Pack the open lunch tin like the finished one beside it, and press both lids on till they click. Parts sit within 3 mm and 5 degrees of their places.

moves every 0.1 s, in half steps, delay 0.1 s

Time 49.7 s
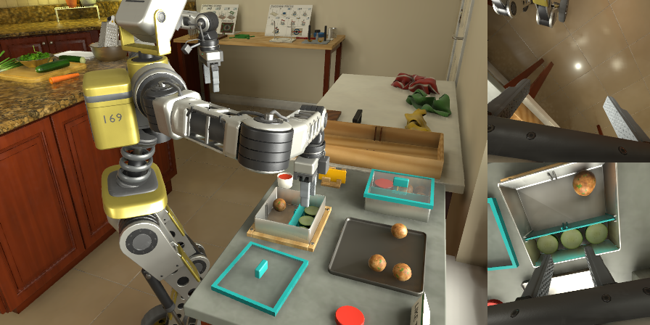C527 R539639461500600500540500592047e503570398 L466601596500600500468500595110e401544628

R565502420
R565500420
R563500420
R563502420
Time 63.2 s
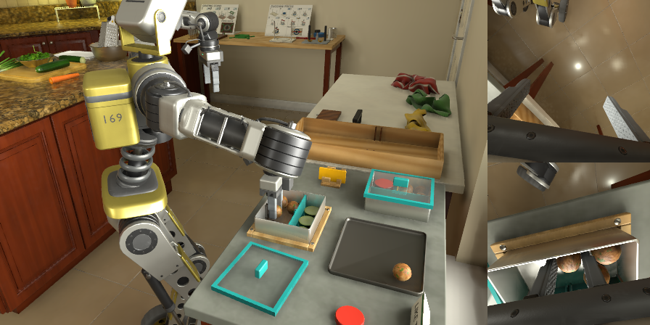C527 R515657478500600500540500592034e514578410 L466601596500600500468500595110e401544627

hold
R502500500500500500500
hold
R500500500
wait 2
R500452500
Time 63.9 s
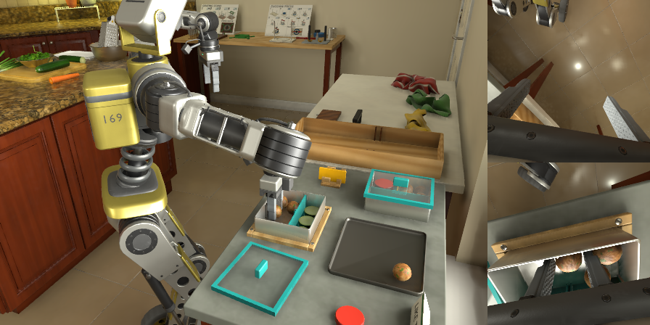C527 R515657478500600500540500592041e514578410 L466601596500600500468500595110e401544627

R503410495e489456483
R523412476e475460467
R546440455500500500506e460476459
R564468438
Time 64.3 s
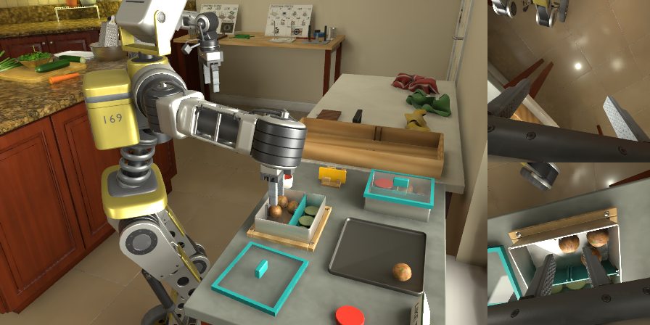C527 R518642475500600500540500592042e508570403 L466601596500600500468500595110e401544628

R571486433
R573496431
R574500429
R574500429
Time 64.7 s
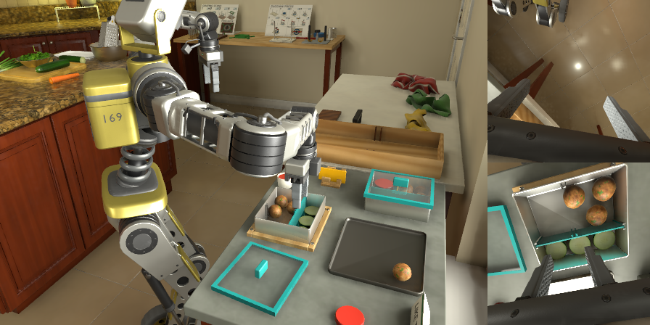C527 R534639460500600501540500592047e501570396 L466601596500600500468500595110e401544628

R573500429
R573500431
R573500431
R575500431
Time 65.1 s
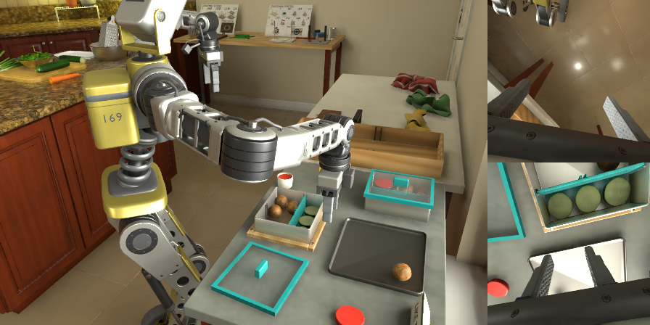C527 R550639445500600501540500592047e499571395 L466601596500600500468500595110e401544628

R575500431
R573500431
R573504431e527494522 Le500502500
R573510431
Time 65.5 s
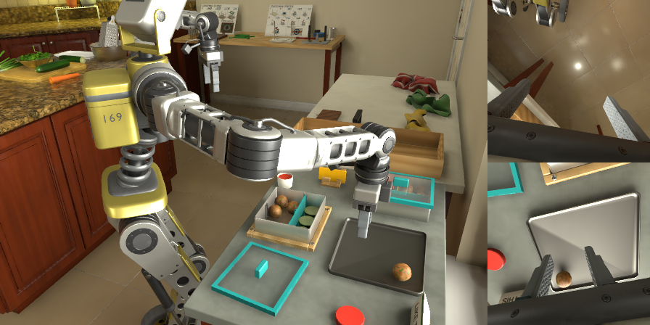C527 R568639428499600501540500592047e503570398 L466601596500600500468500595110e401544628

R569518433
R551534450
R534542469
R516530486
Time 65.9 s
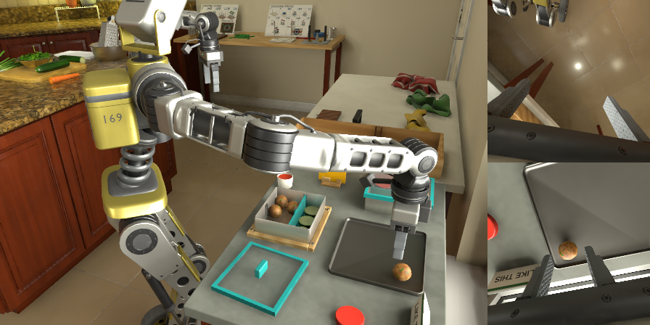C527 R579644418500600501540499592047e510573405 L466601596500600500468500595110e401544628

hold
hold
R500500500
R500504500
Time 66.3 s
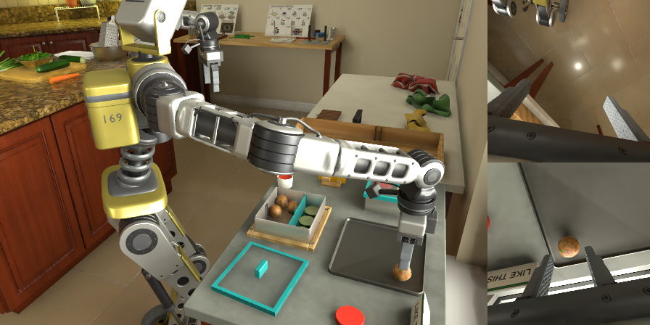C527 R580647416500600500540500592047e511574406 L466601596500600500468500595110e401544628

R500520500
R500538500
R500548500
R500546500
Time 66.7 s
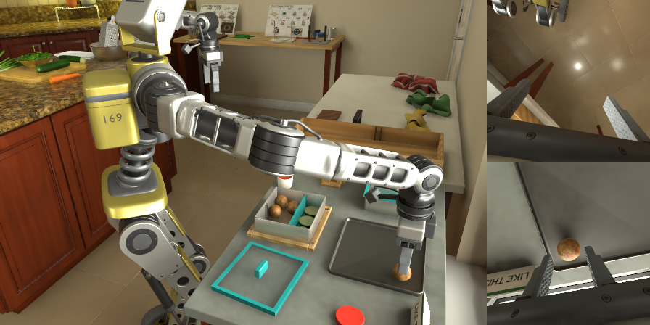C527 R580652416500600500540500592047e512576407 L466601596500600500468500595110e401544628

R500528500
hold
hold
R500498500498500500486
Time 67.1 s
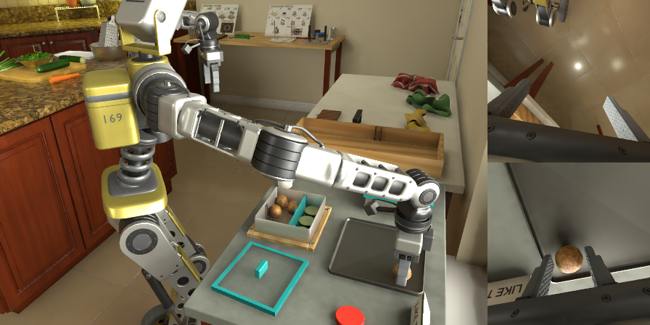C527 R580657416500600500540500592047e512578408 L466601596500600500468500595110e401544628

hold
hold
hold
hold
